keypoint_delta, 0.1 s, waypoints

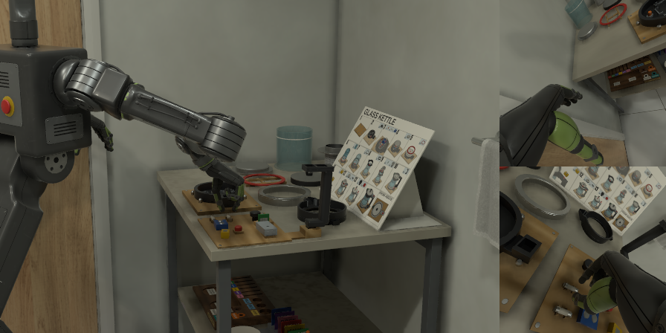R -58 582 1888, -1 100 0, 98 1 19, 9, tips 15 29 125, 15 63 126, 6 43 74, -10 40 66, -21 39 59. L -499 505 2259, -2 100 0, -78 -2 -62, 96, tips 15 12 123, 21 -106 124, 4 -106 125, -13 -107 122, -28 -104 102. Base. Camera 623, 0 24 97, 100 0 0

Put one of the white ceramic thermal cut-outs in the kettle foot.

R504517506504500499494500500t499500500i500500500m500500500r500500500l501500499 L500500500t500500500m500500500r500500500 B500500500
